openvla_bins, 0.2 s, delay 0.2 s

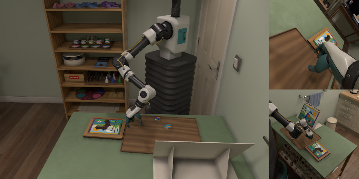R -2 224 1321, 14 85 50, -97 23 -12, 36, tips 15 12 124, 15 82 125, 7 44 74, -10 40 66, -21 39 60. Base. Camera 898, -1 -88 -48

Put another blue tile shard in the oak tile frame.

156 137 109 126 108 122 94 128 128 128 128 128 128 128 128 128 128 128 128 128 128 128 128 128 128
